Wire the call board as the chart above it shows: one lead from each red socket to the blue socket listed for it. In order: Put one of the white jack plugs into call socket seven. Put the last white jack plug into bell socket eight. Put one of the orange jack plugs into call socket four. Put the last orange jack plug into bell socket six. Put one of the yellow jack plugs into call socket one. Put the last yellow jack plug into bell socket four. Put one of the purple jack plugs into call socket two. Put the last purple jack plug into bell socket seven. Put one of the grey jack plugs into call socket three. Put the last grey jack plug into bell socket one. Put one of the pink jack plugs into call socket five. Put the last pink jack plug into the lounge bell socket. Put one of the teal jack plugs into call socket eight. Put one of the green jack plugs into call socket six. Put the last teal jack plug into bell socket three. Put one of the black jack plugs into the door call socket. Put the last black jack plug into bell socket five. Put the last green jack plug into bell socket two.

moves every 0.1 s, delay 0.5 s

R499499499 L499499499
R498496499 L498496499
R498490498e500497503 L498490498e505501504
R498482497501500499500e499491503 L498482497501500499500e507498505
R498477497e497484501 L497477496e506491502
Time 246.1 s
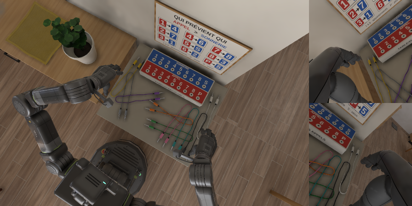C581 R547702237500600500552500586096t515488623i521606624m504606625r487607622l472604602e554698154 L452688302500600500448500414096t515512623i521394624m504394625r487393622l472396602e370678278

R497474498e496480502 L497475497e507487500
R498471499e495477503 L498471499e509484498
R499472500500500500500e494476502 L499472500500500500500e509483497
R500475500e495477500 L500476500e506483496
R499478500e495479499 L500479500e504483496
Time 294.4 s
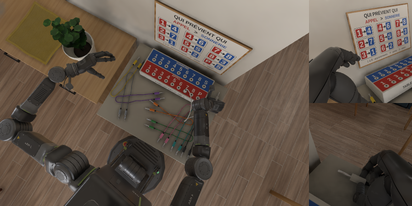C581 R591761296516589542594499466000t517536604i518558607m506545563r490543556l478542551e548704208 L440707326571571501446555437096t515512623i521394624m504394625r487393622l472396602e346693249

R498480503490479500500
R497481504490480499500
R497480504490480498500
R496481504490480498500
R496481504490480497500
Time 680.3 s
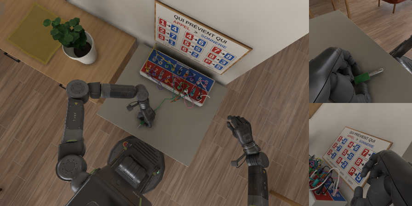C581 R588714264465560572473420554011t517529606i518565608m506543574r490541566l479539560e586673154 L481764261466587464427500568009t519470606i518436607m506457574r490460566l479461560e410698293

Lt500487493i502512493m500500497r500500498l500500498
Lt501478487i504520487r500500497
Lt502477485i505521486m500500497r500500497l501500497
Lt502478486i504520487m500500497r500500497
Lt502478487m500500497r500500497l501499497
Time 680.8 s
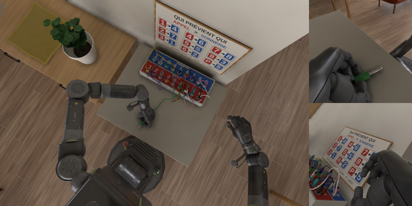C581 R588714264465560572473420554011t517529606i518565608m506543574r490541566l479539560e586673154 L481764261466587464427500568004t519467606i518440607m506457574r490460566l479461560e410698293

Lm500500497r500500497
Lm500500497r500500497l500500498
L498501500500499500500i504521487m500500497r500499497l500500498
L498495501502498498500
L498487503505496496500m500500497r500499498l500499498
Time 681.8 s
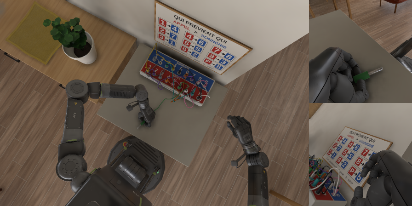C581 R588714264465560572473420554011t517529606i518565608m506543574r490541566l479539560e586673154 L481764261467587464426500567000t518464605i519442607m506457565r490459558l479460553e408698293

L504472522513490492500t501490495r499498500e482481497
L505475522513490493500
L506477523514490493500
L506478524514491493500
L506479526514491494500
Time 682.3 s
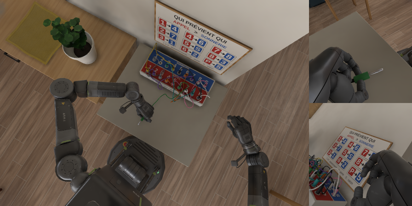C581 R588714264465560572473420554011t517529606i518565608m506543574r490541566l479539560e586673154 L482751268485596477417500555001t518464605i518442607m506455562r490458556l478458550e396689292

L506481526514490494500
L507481526515490495500
L507483527515490496500
L508483527515490496500
L508484527515490496500t503489495i501511494m500500501l500500501
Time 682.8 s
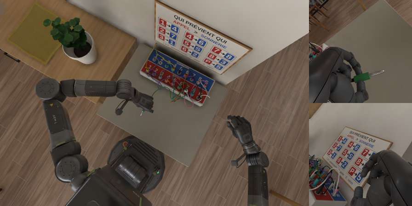C581 R588714264465560572473420554011t517529606i518565608m506543574r490541566l479539560e586673154 L486738282500600501408500539002t517465605i520442607m506455562r490456556l478458550e388681290

L508485528516490497500t503490495i500510494
L508487528516490498500t503489495i499511493
L509487529516490498500t503486493i499514491e513496505
L509488529516490499500t503484492i504515491
L509488530516490500500i503515491
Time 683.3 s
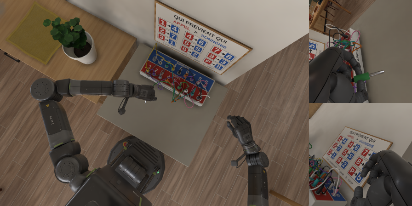C581 R588714264465560572473420554011t517529606i518565608m506543574r490541566l479539560e586673154 L490730297506596526403500523002t517465605i520442607m506455562r490456556l478458550e386678290

L509489530516490500500t502489495i502511494m500500499r500500499l501500499
L509490529516491500500t500488494i502512494l501500500
L510491530516491501500t501485492i502514492
L510492531516490502500t501483491i502517490m500500501
L510493531515490503500t502481489i504519488
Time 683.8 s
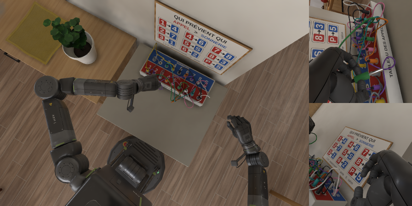C581 R588714264465560572473420554011t517529606i518565608m506543574r490541566l479539560e586674154 L495722315501583555400500503001t519465605i519442607m506455563r490456556l477458551e392677292

L509494530515490503500t503478487i505521486
L508496527514491503500t503476485i505522484
L507498523512493503500e523502501
L506501518509495502500t503478486i505521485e519501500
L504502513507496501500t503480488i504519487m500500499
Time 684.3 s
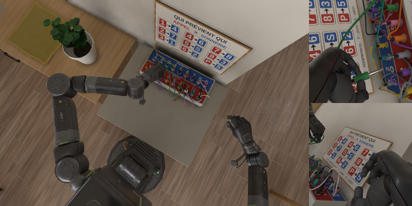C581 R588714264465560572473420554011t517529606i518565608m506543574r490541566l479539560e586673154 L499716333488564576401500484001t518464605i518442607m506455562r490456555l478458550e403679295

L501503506t502484492i503516491m500500498l500500499
Lt502488495i502512494
L499498499500500500500t502489495
Lm500500501l500500501
L500499500501500500500
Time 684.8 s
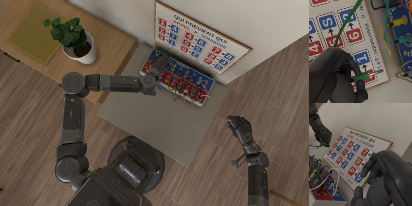C581 R588714264465560572473420554011t517529606i518565608m506543574r490541566l479539560e586673154 L503714348473544585405500470000t517464605i519442607m506455563r490456555l478458550e416680296

L504503504503500497500
L507509508504500494500
L506518506503500495500
L503525503502500497500
L500529501
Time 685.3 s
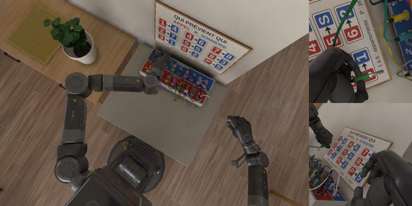C581 R588714264465560572473420554011t517529606i518565608m506543574r490541566l479539560e586673154 L504715349470542586405500468001t517465606i518442608m506455561r490456555l478458550e417681296

L499528500
L499523499
L499517499e504506499
L498510500
L498505500
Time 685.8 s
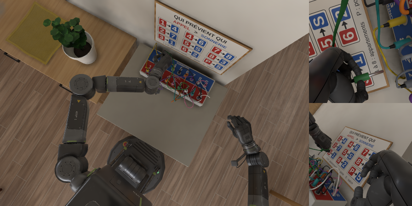C581 R588714264465560572473420554011t517529606i518565608m506543574r490541566l479539560e586673154 L506720352473539588406507467002t517465606i518442608m506455562r490456555l477458550e420687295

L499504500
L499505499
L499506499
L498506499
hold
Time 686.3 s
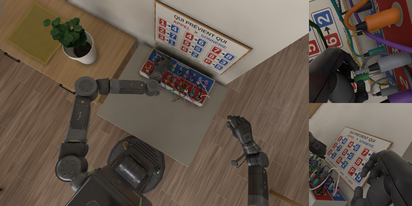C581 R588714264465560572473420554011t517529606i518565608m506543574r490541566l479539560e586673154 L506734353473539588406508468002t517465606i518442608m506455562r490456555l477458551e421692295

Lt502487493i503513492r500500501
Lt502484491i503515490
Lt503482490i504518489
L499501500t504479487i505520486
L499504500t504477485i505522484
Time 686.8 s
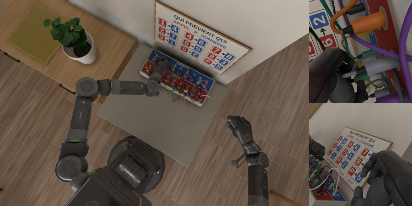C581 R588714264465560572473420554011t517529606i518565608m506543574r490541566l479539560e586673154 L506737352473539588406508468002t517465606i518442608m506455562r490456555l477458551e422694294

L498508500t504476484i505523483
L497510500
L497511500
L496513500
L495516499
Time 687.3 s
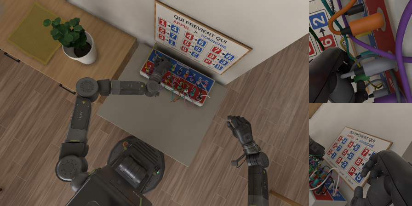C581 R588714264465560572473420554011t517529606i518565608m506543574r490541566l479539560e586673154 L506737352473539588406508468001t517464606i518442608m506455562r490456556l477458551e422694294

L494519499
L493522499
L494523499
L493524498
L493524498
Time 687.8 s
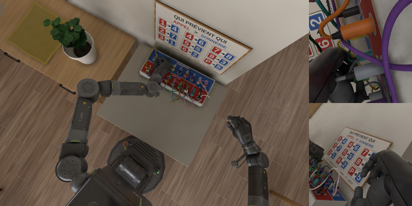C581 R588714264465560572473420554011t517529606i518565608m506543574r490541566l479539560e586673154 L507740352474539588406509468000t515464605i519442608m506455562r490456556l477458551e422696294

hold
hold
L494522498
L494520498
L496511499e503500500
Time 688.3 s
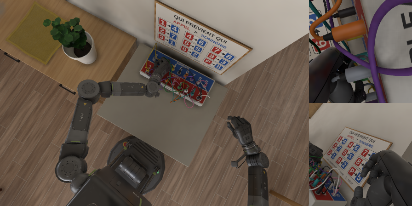C581 R588714264465560572473420554011t517529606i518565608m506543574r490541566l479539560e586673154 L506742352474541588406511467000t514463605i518442608m506455562r490456556l477458551e422697293

L499502500l501501500
L499500500t506484490i504517489m500501503r500501502l501500501
Lt503497499i501504496m500501506r500503504l501502503
Lt502506502i499494500m500501509r500501506l501502507
Lt502508502i499492500m500501508r500501505l500502504
Lt502508502i499493501r500501504
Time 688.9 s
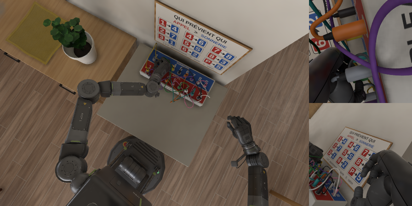C581 R588714264465560572473420554011t517529606i518565608m506543574r490541566l479539560e586673154 L506742352474542587406510467000t514463605i518442608m506455562r490456556l477458551e422697294

Lt501505500i499495500m500500503r500500504l500500502
Li500498500m500500502r500500505
Lr500500505
L499501498497500500500i500501500r500501505l501500501
L499499499493500500500m500500502
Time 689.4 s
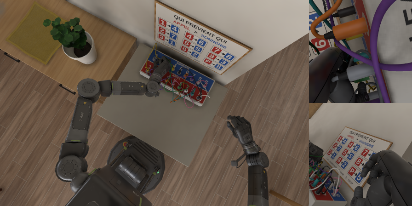C581 R588714264465560572473420554011t517529606i518565608m506543574r490541566l479539560e586673154 L506741353473540588406508467007t517469607i518437607m506456571r490459562l478460556e423696294

L499496500489500499500t499499500i500502501r500500501l501500501
L499493500486500498500m500499501r500500501
L499490501484500497500t499498499i500502500r500501500
L499488502482500496500t500498500
L499488502481501495500l500501500
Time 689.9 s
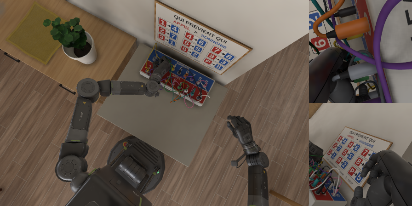C581 R588714264465560572473420554011t517529606i518565608m506543574r490541566l479539560e586673154 L506742352474544586406508467014t518474607i517432608m506457574r490460569l479460559e422695294

L499488502481501495500r500499500
L499489502483501496500r500499499
L499490503485501496500e500487502
L499492502488501497500r500499499
L499492502491500498500r500498498
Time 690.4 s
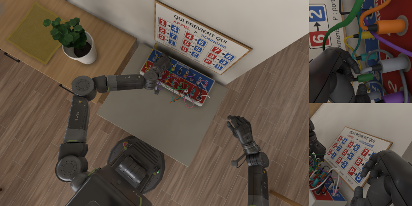C581 R588714264465560572473420554011t517529606i518565608m506543574r490541566l479539560e586673154 L506740352477568570406503466012t517472606i517434608m506456575r490462569l479460559e419690295

L500494501495500498500
Lm500501500
Lr500499499
L499497500
hold
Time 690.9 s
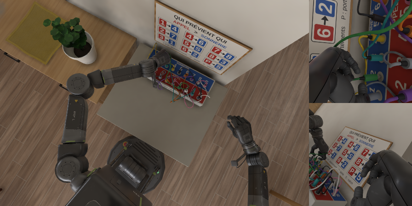C581 R588714264465560572473420554011t517529606i518565608m506543574r490541566l479539560e586673154 L506737352483585550405500468011t517471607i517434608m506456575r490461567l479461559e418684296

L499500500
L500503501i500501500r500500501
L500504501t500495500i501505500m500499500r500501501
Li501505500
Li500505500
Li500505500
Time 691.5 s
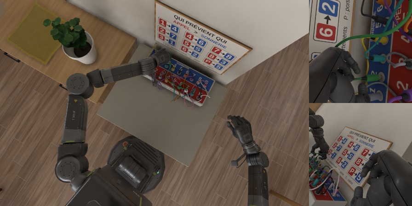C581 R588714264465560572473420554011t517529606i518565608m506543574r490541566l479539560e586673154 L506736352484587547405500468010t517471607i517435608m506457575r490459565l479461559e418684296

Li500505500
L499500499t500499500i501506500
Lt500497500i501506500
Lt500497500i501505499
Lt500496499i500500499
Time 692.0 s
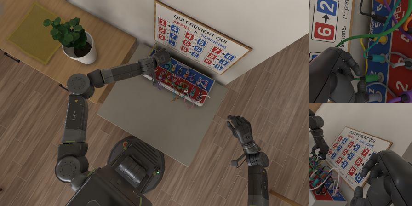C581 R588714264465560572473420554011t517529606i518565608m506543574r490541566l479539560e586673154 L507738352484587547405500468003t517466607i518440608m506456574r490460566l479461559e418684296

Lt500499498i500503498m499500500
Lt501496497i501507496m500500498r500500498l500499498
Lt501494496i502509495m500500497r500500497l501500497
L499503499t501496498i501506497m500500497r500500497l501500497
L499509498t501495498i501507497m500500497r500500497l501499497
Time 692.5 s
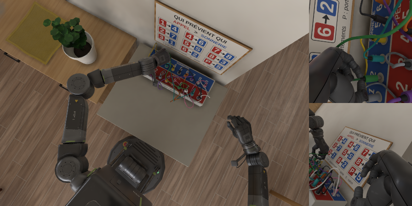C581 R588714264465560572473420554011t517529606i518565608m506543574r490541566l479539560e586673154 L507738352484587547405500468000t517464607i519446609m506456574r490460566l479461559e418684296

L498514498t501494497i501507496m500500497r500500497l501500497
L498517499t501493497i502508497m500500497r500500497l500500498
L497521500m500500497r500500497l500500498
L496525499m500500497l500499498
L497519499m500500497r500499497
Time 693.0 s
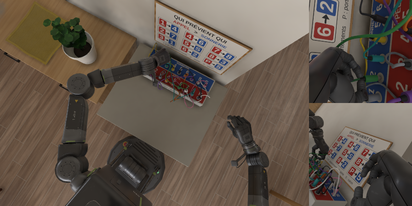C581 R588714264465560572473420554011t517529606i518565608m506543574r490541566l479539560e586673154 L507738352484587548405501468000t518464606i519447608m506456570r490460563l479461556e418684296

hold
Li498506498m500499498l500499499
hold
Lr499499499
L496513501
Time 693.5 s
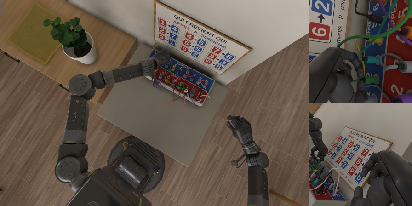C581 R588714264465560572473420554011t517529606i518565608m506543574r490541566l479539560e586673154 L507741352485587548405502468000t516465606i522448606m506456566r490460559l479460553e419686296

L497505501
L499499501r500499500l500499500
L499498501t504496498i499500500m500501503r500500502l500500501
Lt503502499i499492501m500502507r500501504l501502505
Lt502506501i498487501m500500508r500502508l501503506
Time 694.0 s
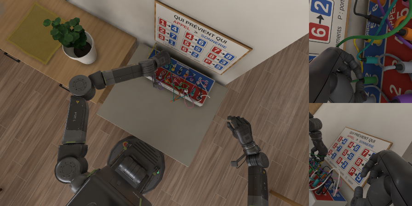C581 R588714264465560572473420554011t517529606i518565608m506543574r490541566l479539560e586673154 L508741352485587548405502468000t514465606i520448605m506455563r490458557l479459551e419687296

Lt501507502i498487501m500500507l500501506
Lt501505501i499493501m500499505r500500506l500500504
Lt500501500r500500504
Lm500500503r500500504
L499498500t499504499i499496500m500500503
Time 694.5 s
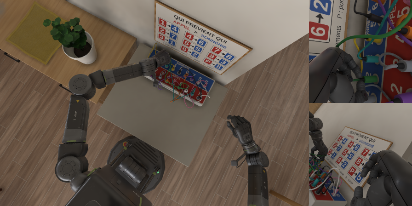C581 R588714264465560572473420554011t517529606i518565608m506543574r490541566l479539560e586673154 L507741352484587547405500468001t517466606i519444606m506457568r490459560l479460554e419686296

L499496500t499510501i499491500r500499502
L500494499t498513503i498486503
L500492498t498512505i498488505
L501490498r501499500
L501488498m500500499
L501486496r500499499
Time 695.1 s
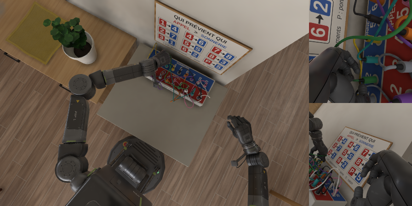C581 R588714264465560572473420554011t517529606i518565608m506543574r490541566l479539560e586673154 L507741352484587547405500468013t517472607i517433608m506457574r490461568l479461560e419686296

L501484495
L502482495m500500499
L502481495r500500499e502489501
L502483496
L501488497
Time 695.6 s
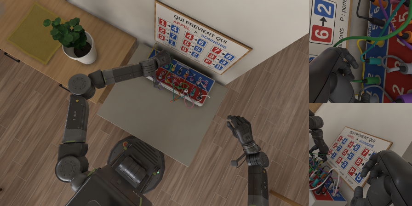C581 R588714264465560572473420554011t517529606i518565608m506543574r490541566l479539560e586673154 L508738351484587547405500468036t515488612i515418613m506456576r491460568l479461560e419685296

hold
hold
L500497500
L501495497
L502488490
